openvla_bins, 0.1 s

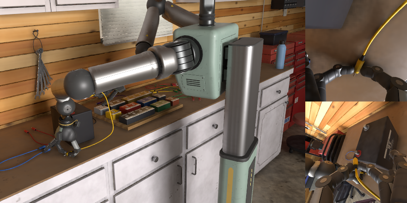R -259 -37 1389, -87 48 5, 26 38 89, 6, tips 0 -13 144, 23 77 145, 0 11 146, -23 79 145. L -373 234 1331, -8 92 37, 91 22 -35, 10, tips 0 17 127, 23 -99 132, 0 -11 128, -23 -99 132. Base. Camera 658, -2 -94 -33

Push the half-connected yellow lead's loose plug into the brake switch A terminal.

128 128 128 128 128 128 0 128 128 128 128 128 128 128 128 128 128 128 128 128 128 128 128 128 128 0 128 127 128 128 129 129 128 130 127 128 129 129 128 128 128
